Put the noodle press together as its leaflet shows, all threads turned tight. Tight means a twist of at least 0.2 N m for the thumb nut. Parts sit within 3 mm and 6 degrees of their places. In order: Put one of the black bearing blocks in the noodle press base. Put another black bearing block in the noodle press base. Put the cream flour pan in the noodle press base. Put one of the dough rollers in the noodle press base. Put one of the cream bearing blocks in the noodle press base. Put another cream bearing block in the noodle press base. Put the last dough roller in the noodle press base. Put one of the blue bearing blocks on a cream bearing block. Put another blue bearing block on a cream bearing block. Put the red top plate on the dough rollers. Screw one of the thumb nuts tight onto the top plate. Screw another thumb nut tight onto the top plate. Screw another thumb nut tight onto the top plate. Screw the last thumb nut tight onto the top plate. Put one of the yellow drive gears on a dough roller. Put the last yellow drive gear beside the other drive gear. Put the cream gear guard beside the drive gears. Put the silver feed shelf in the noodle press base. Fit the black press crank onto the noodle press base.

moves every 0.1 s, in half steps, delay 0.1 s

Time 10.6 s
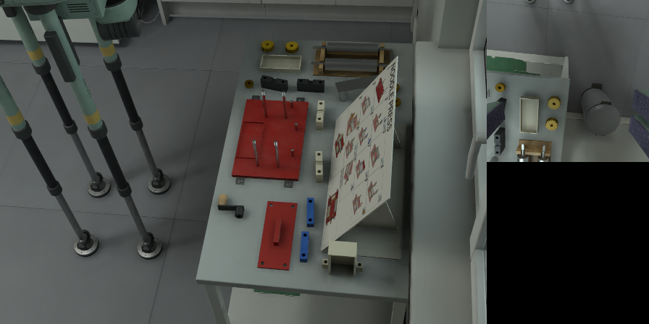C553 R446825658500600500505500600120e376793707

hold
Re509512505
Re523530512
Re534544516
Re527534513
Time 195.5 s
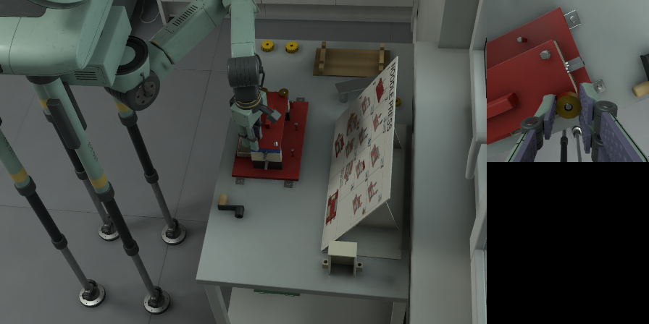C553 R466857532500600500428501430024e456810621

R500498500499616502500e503508499
R499498502500620500500e500502500
R499498502500616500500e499498497
R499500502502616501500e500498500
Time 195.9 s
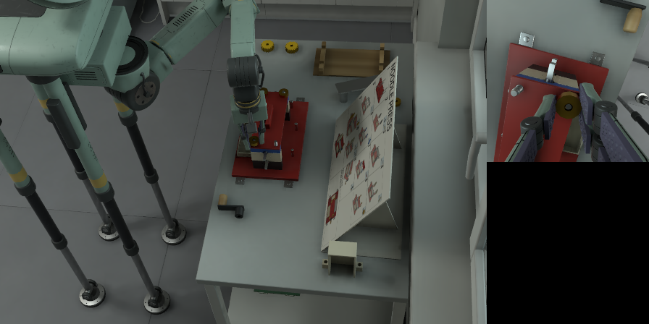C553 R466857532500600500400500500024e456811621

R499500502502620501500e498492499
R499500502500620500500e500502500
R501500503500618500500e497496501
R501500503502618501500e504506497
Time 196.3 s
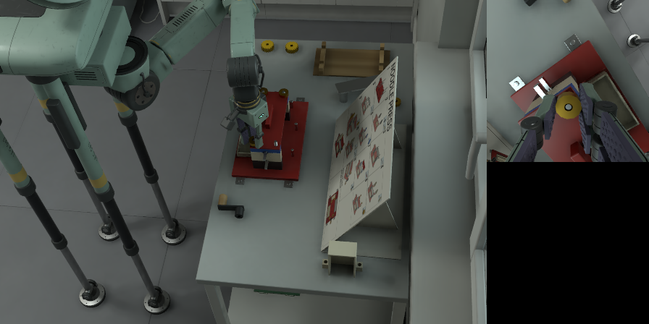C553 R466857532500600500437500577024e456810621

R501500503500618500500e500500496
R501500503500620500500e499502502
R502500501501618498500e501498498
R502500501501616498500e498492499
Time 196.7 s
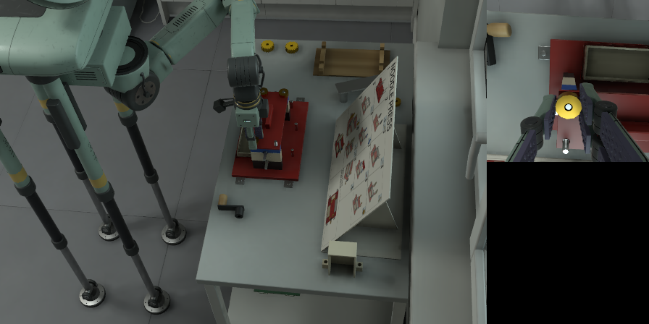C553 R466857532500600500520500598024e456811621

R502500501500618500500e500498500
R502498501500608500500
R502498501501570498500
hold
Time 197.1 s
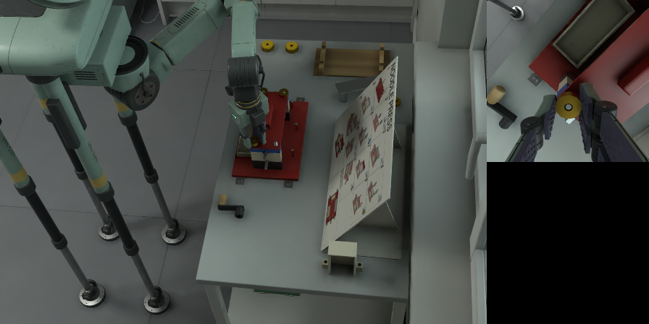C553 R466857532500600500585500553024e457813621

hold
hold
R502498501500496500510
R503498499500484500509
R502500501500444500500
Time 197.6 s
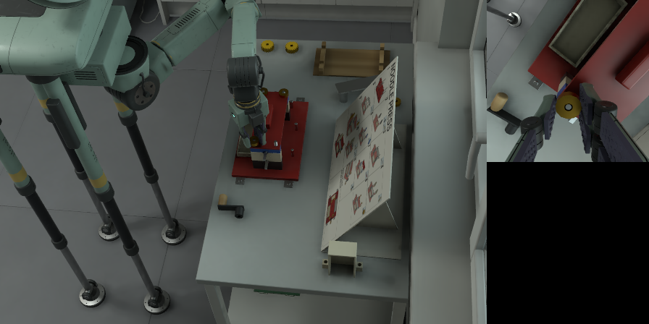C553 R466857532500600500586500551027e457813620

R500502500501406498500
R500500500501386498500e475442504
R500498500500382500500
R500498500500384500500
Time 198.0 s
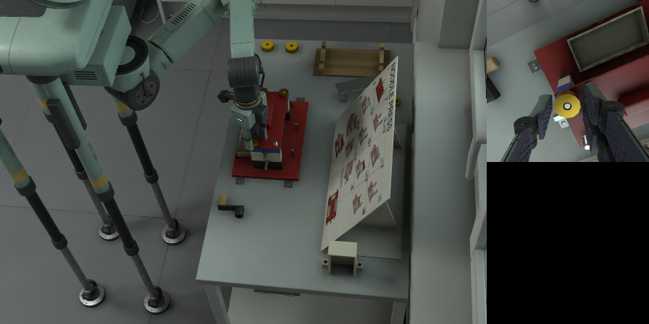C553 R466857532500600501534499594033e452803621

R500500500498382499500e487476502
R500500500498384499500e496498503
R500500500500384500500e499500502
R500500500500382500500e502506501
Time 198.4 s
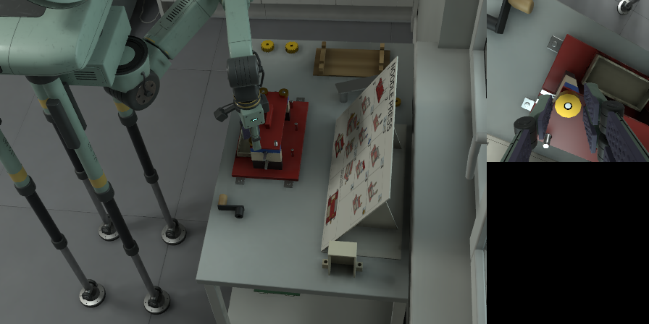C553 R466857532500600500460500592033e451799621

R500500500500384500500e501502503
R500500500500384500500e500498500
R500500500500382500500e501500498
R500500500500386500500e497496501
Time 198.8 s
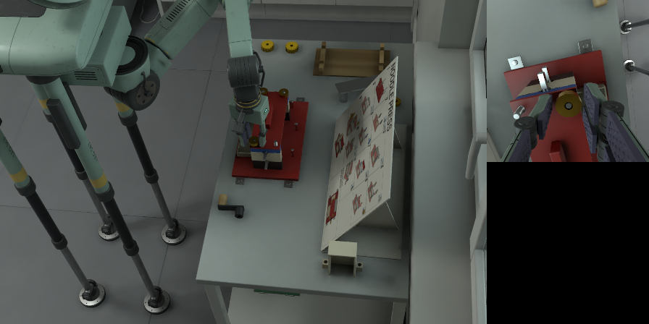C553 R466857532500600500401500515033e451799621

R500500500500386500500e499500502
R499500502500384500500e502506501
R500500500500384500500e500502500
R500500500500384500500e500502500
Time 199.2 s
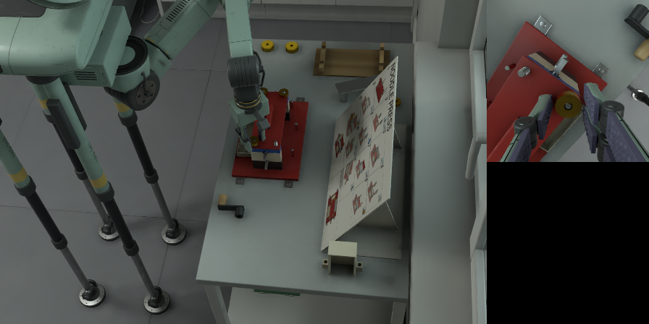C553 R466857532500600500425500434033e451799621

R500500500500384500500e497494501
R500500500500384500500e500498500
R500500500500386500500e504510500
R500500500500386500500e500502500
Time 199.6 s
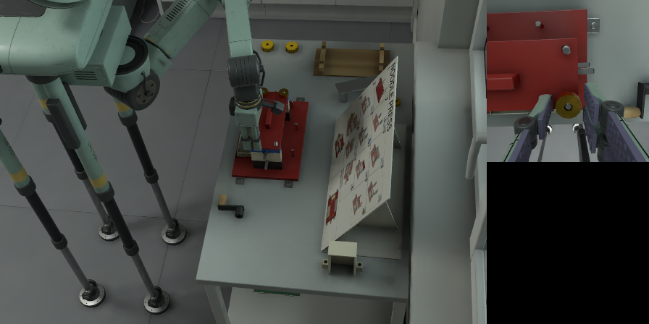C553 R466857532500600500492500400033e450799621

R500500500500382500500e501500498
R498500499500382500500e495486497
R500500500500382500500e497496501
R500500500502384501500e493482496
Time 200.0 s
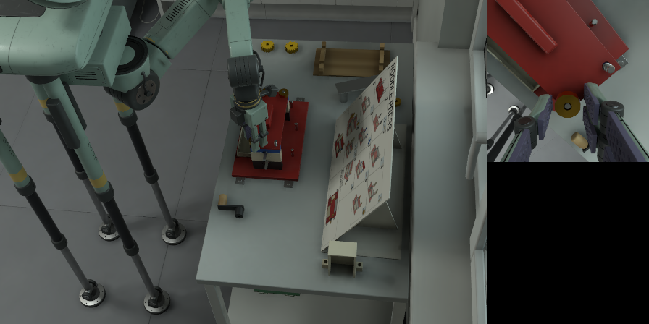C553 R466857532500600500578500437033e450798622

R500500500500390500482e484466496
R500500500500426500500
R500500500500478500500
R500500500500540500500
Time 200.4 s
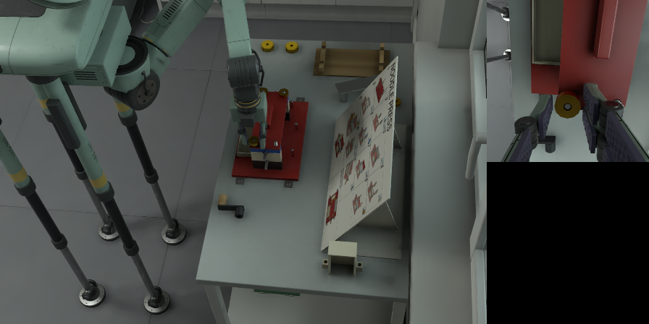C553 R466857532500600500600500496027e448793621

R502500501500592500500
R502500501500616500500e529560502
R503500499500618500500
R503500499500618500500
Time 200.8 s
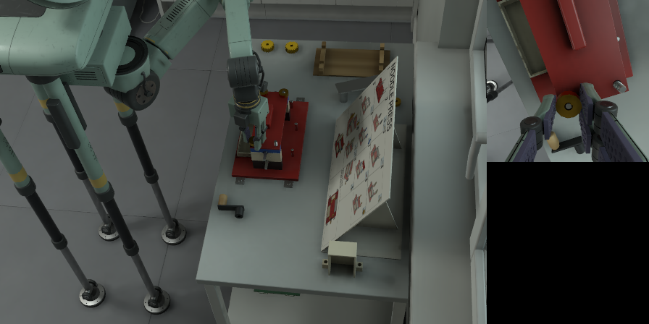C553 R466857532500600500583500444024e452801621

R503500499500616500500
R501500498500618500500e513528498
R501500498499616502500e504510502
R501500498499616502500e499500502
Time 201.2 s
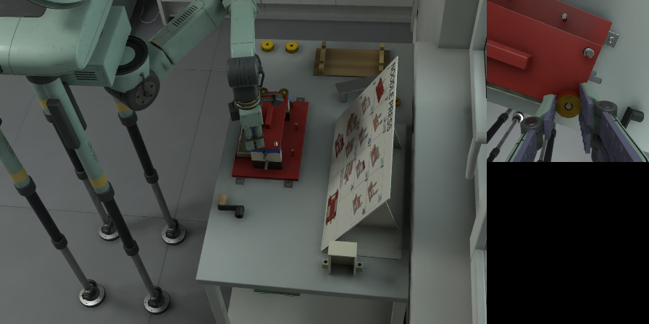C553 R466857533500600500498500400024e456811621

R500500500500618500500e497494501
R500500500498620499500e499504502
R500500500500620500500e497494501
R500500500500618500500e503508499
